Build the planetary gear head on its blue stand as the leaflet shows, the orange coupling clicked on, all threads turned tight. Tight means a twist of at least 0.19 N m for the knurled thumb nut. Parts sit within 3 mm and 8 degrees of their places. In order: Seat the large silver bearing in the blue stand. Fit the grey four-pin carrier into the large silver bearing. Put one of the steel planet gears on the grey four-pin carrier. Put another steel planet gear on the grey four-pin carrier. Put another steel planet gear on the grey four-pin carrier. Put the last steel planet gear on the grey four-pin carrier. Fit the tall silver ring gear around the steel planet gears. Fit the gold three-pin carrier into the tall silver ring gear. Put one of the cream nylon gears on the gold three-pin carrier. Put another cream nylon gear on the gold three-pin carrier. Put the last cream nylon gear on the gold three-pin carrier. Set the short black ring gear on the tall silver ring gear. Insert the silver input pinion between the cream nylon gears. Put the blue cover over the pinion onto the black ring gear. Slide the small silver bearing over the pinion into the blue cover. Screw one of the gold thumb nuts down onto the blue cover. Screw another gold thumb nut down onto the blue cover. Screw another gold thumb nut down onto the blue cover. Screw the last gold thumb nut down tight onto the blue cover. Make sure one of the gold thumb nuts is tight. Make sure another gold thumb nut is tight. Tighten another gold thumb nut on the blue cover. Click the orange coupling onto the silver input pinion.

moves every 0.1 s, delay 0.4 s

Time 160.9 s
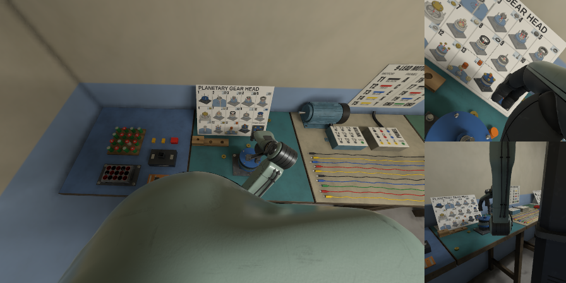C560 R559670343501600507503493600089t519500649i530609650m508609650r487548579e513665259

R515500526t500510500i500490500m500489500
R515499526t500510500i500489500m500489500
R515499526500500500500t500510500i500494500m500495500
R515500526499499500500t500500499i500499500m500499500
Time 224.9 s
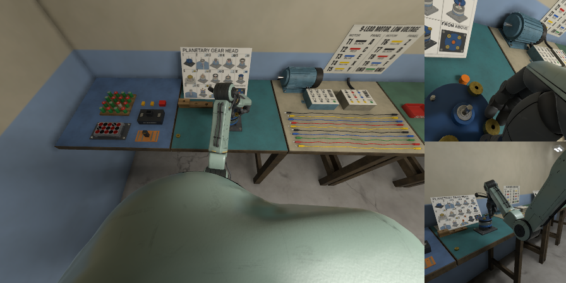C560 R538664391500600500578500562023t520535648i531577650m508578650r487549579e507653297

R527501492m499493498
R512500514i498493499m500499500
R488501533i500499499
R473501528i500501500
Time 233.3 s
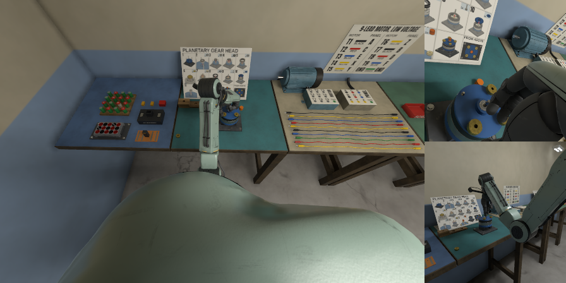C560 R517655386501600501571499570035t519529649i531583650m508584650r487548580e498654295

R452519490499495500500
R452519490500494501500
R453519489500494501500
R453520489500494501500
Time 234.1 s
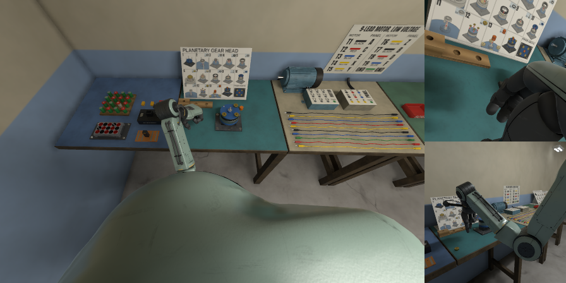C560 R474671377501600500558499581035t519529649i531583650m508584650r487548580e486659281

R491504498500499501500
hold
hold
hold
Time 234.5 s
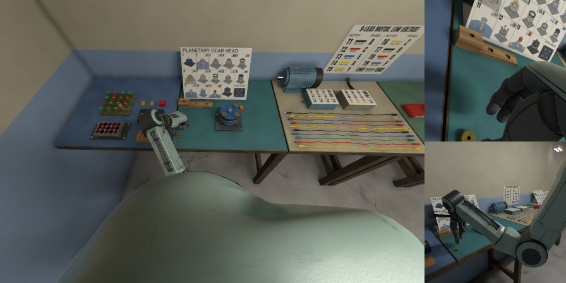C560 R459678374501600500553499585036t519529649i531583650m508584650r487548580e483659278

hold
R500505500
R500511500
R500518500
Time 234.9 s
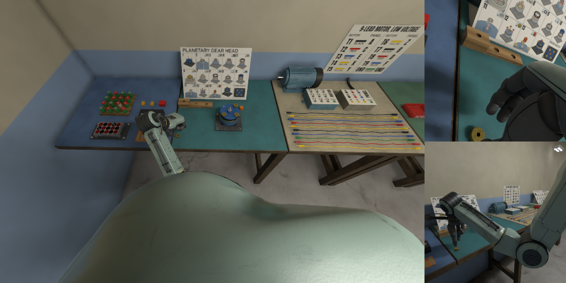C560 R456679373500600500552500585036t519529649i531583650m508584650r487548580e482659278

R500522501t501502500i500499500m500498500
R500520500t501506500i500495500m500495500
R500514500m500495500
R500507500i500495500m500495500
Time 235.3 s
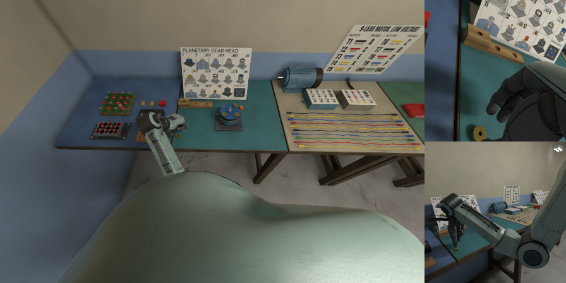C560 R456681373500600500552500585036t519529649i531583650m508584650r487548580e483660277

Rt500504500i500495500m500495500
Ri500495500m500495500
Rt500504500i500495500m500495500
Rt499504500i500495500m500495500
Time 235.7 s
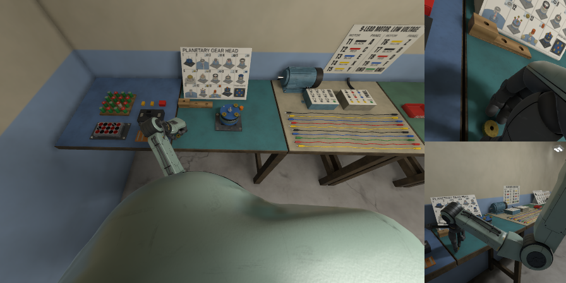C560 R456690374500600500552500585026t520534649i531579650m508579650r487548580e484661275

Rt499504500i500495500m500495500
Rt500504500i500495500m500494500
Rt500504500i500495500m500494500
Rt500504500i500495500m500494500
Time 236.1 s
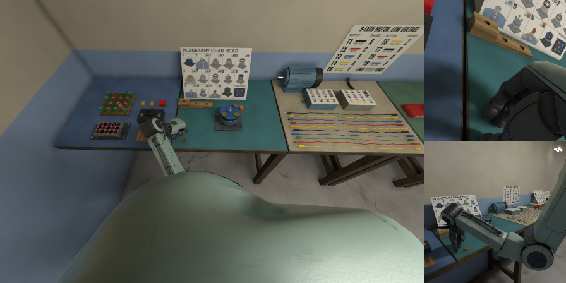C560 R456690374500600500552500585016t520538649i531573650m508573650r487548580e484661275

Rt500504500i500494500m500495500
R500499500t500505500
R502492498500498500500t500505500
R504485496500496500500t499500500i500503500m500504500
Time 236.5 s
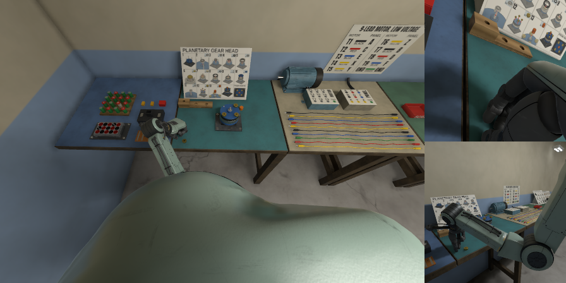C560 R456690374500600500552500585004t520543649i531567650m508566650r487548580e484661275

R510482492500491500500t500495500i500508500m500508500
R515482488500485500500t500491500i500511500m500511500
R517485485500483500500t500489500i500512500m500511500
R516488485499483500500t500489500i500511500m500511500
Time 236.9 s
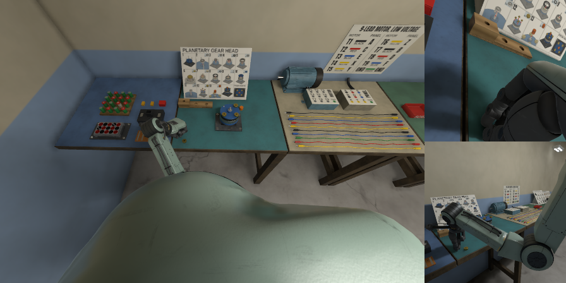C560 R457689373500600500551500586000t520547649i531562650m508562650r487548580e485661274

R513492489499487500500t500489500i500511500m500511500
R508496493500492500500
R504499496
R501500499500499500500
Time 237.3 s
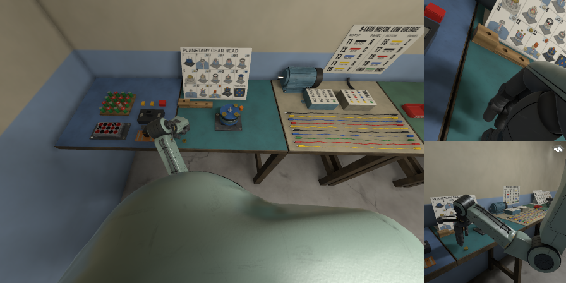C560 R462681368500600500533500594014t519540649i531573650m508573650r487548580e489663269

hold
hold
R500505501
R500512501
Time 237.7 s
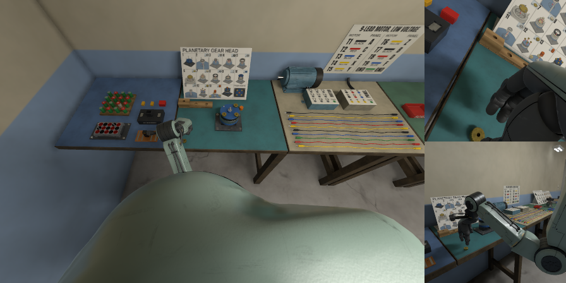C560 R466679365500600500520500598035t519529649i531583650m508584650r487548580e493664265

R500519500
R500523500t500503500i500498500m500497500
R500520500t500506500i500494500m500494500
R500513500t500506500
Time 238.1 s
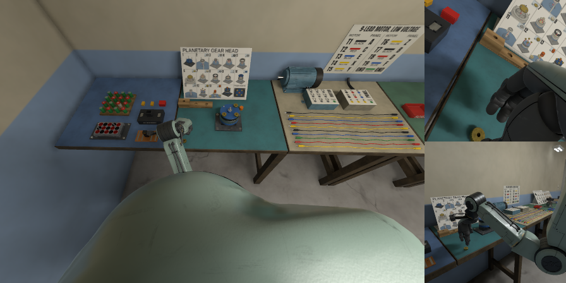C560 R466680365500600500520500598036t519529649i531584650m508584650r487548580e493664264

R500507500t500505500i500494500m500494500
Rt500504500i500494500m500494500
Rt500504500i500494500m500494500
Rt500505500i500494500m500494500
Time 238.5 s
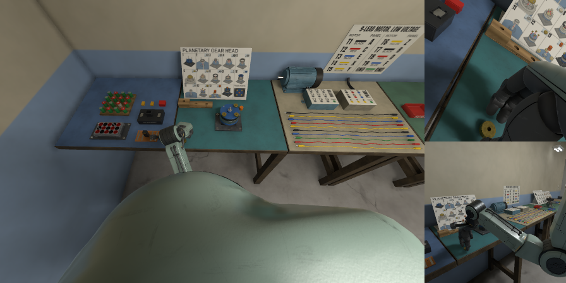C560 R466688365500600500520500598030t519531649i531582650m508581650r487548580e494665261

Rt500504499i500498499m500498499
Rt501510497i499496498m500496497r500500498
Rt502517495i499494497m499493496r500500496
Rt502518494i499492497
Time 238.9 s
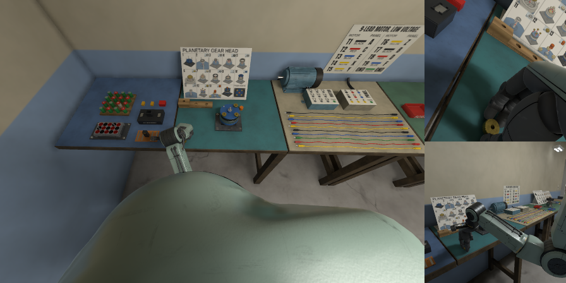C560 R466690365500600500520500598019t519536649i531574651m508574651r487548580e495665261

R500500500m500492497r500500496
Rt502516495i498491497r500500497
R500498500t502515496m500492497r500500497
R503493502500501500500r500501497
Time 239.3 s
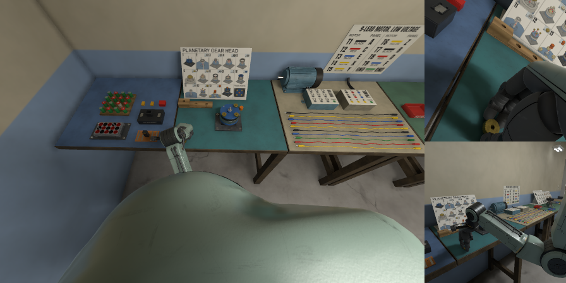C560 R466690365500600500520500598017t519537649i531573650m508573650r487549578e495665261

R507487506500502500500
R518480514500504500500r500501497
R529475522499506500500
R535473527499508500500r500501497
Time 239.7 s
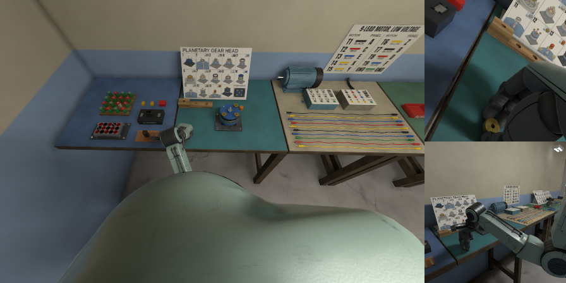C560 R466689365500600500520500598015t519539648i531573650m508572650r487549573e495665261

R538473530500509499500
R539474530500509499500
R539475530500509499500r500501499
R539476530500509499500
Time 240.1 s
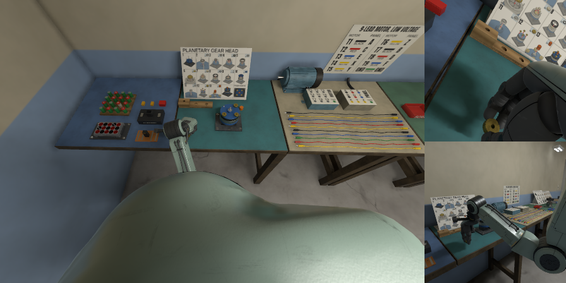C560 R476680372499600499527501596015t519538648i531573650m508572650r487550570e494663271

R540477530501509499500
R540478531501509499500
R540479531500509500500
R539481530500509500500
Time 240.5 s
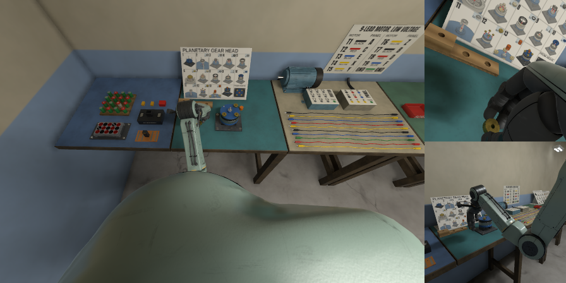C560 R493669386500600499540501592015t519538648i531573650m508572650r487551568e496657287

R537484529501509499500
R528492521501507499500
R517499513501504499500
R507501505
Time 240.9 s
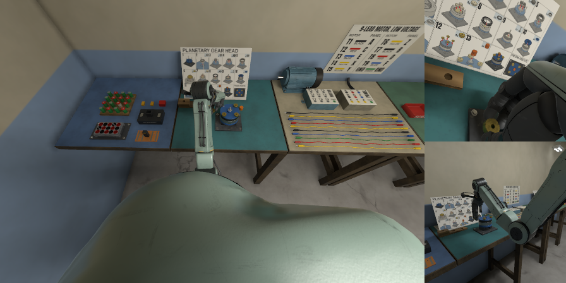C560 R509661398500600499551501586015t519538648i531573650m508572650r487551567e499651299

R501499501
hold
hold
R500505500501500499500
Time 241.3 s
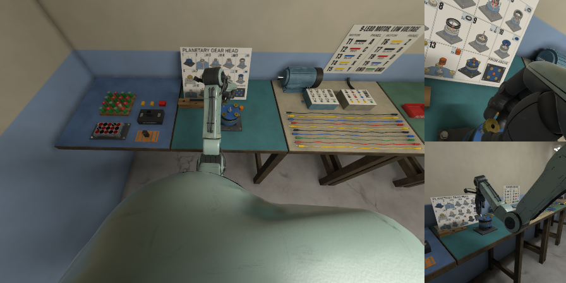C560 R521657407500600499559501580015t519538648i531573650m508572650r487551567e503645308

R500509499502500498500
R499510499
R499509500
R500508500
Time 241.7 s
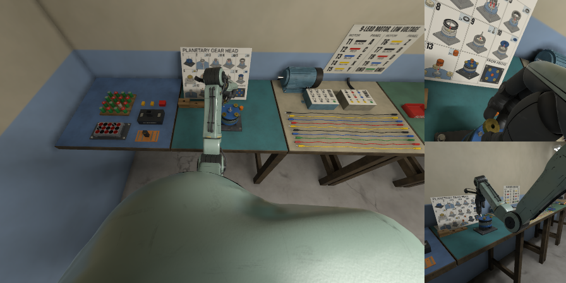C560 R522657407500600500559500580015t519538648i531573650m508572650r487551567e504645308

R500506500
R500504500
R500502500
hold
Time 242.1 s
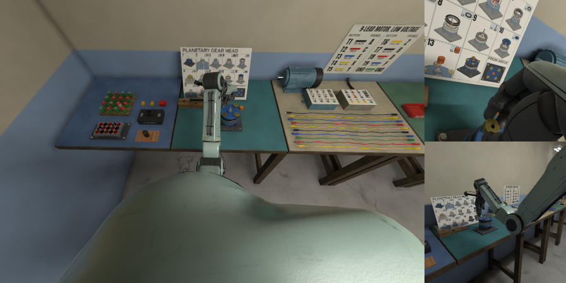C560 R522661407502600501559498580015t519538648i531573650m508572650r487551567e503648305

Rt504516495m500493497
hold
hold
R500501500t501508498i499495499m500496499
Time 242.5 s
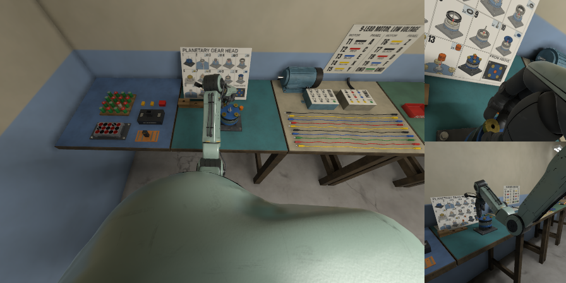C560 R522663407502600501559498580015t519539648i531573650m508572650r487551567e503648305

Rt499500500i500499500m499500500
Rt500499500i500501500m500501500
R497501500
R486501503499500501500t500499500i500501500m500501500
R478501503498500502500t500499500i500501500m500501500
R495501492t500498500i500502500m500499499
R521500480m500493497
R528500490m500490496
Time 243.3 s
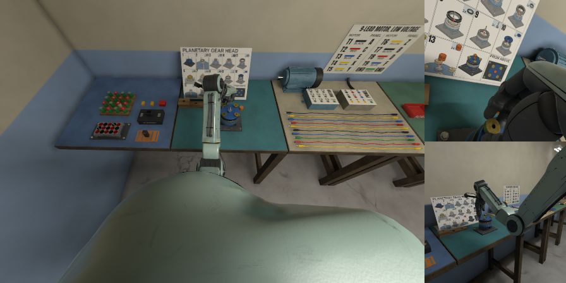C560 R520663408502600501560498580020t519537648i531574650m508578651r487551567e502648305

R521500508m500493497
R495500524i498494498m500499500
R471501527i499499500m500502501r500498504
R466500510t506503500m500503501r500498505
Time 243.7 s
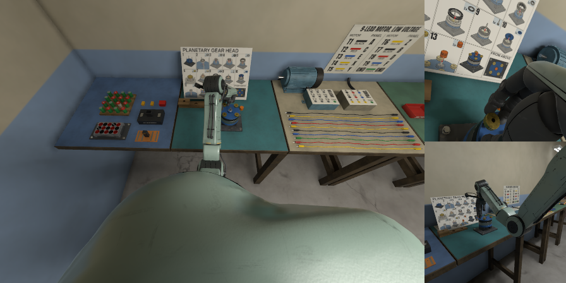C560 R524663404501600500559499580026t519535648i533583651m508578650r487551567e504649303

R479499489t508509499i500501500
R508500474t502502500i500501500r500499505
R531499473r500499505
R534501488
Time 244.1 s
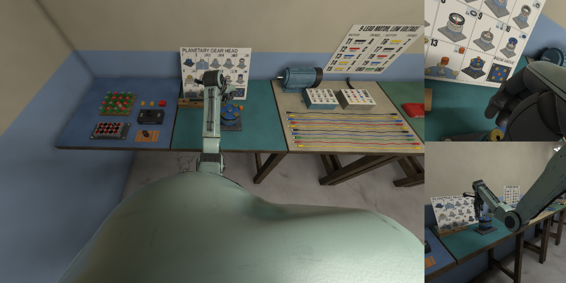C560 R519663413500600499559500581026t516531649i531576650m508576650r487550570e503645309

R521502509m500494498
R493500525i499495499m500499500
R470500527i500499500r500500502
R467499510501500500500
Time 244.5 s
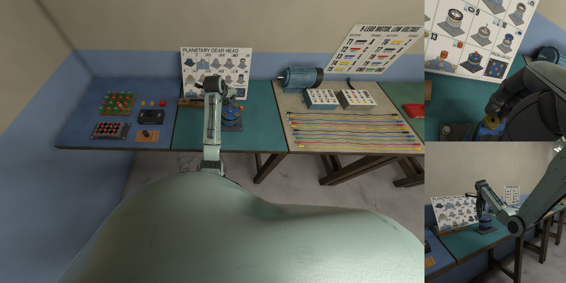C560 R525663404500600500559500581026t520535649i532581651m508579650r487548576e504649303

R480499489t506508499
R507501474t501502500r500500501
R530499473
R534501489m499491497
